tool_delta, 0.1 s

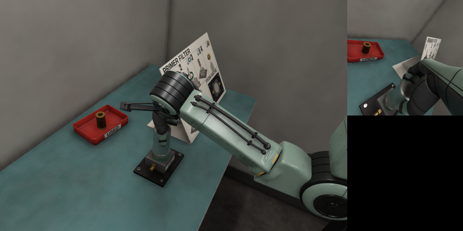R 8 493 524, -1 100 1, 7 -1 100, 43, tips 13 25 148, 32 86 150, 7 87 150, -13 52 68. Camera 636, 5 63 78, 100 -9 0

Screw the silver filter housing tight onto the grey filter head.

R501500499500500502499t500499500i500501500m500501500r500500500
